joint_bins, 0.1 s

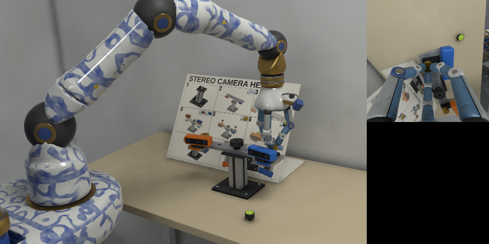R joints 51 43 27 76 -20 66 -152, 512 -313 166, -1 0 -100, -65 76 0, 11, tips 0 -14 146, 11 7 147, -12 7 147. Torso joints 536. Base. Camera -533 -855 603, 74 60 -30, 61 -79 -7

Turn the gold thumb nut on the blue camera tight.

136 132 143 127 116 132 107 21 128 128 128 128 128 128 128 128 128 128 128 128 128
